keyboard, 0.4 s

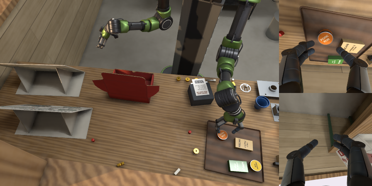R -321 974 979, -58 81 -7, 10 -1 -99, 39, tips 0 -29 146, 12 28 147, -12 28 146. L 400 973 341, -5 96 -27, 98 0 -18, 57, tips 0 38 146, 12 -36 146, -12 -36 147. Base. Camera 1057, -4 86 51, 100 4 0

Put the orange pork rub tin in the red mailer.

R> x1 L> a1 f32 s1 e4 z9 thumb 0 4 0 index 0 -5 0 middle 0 -4 0
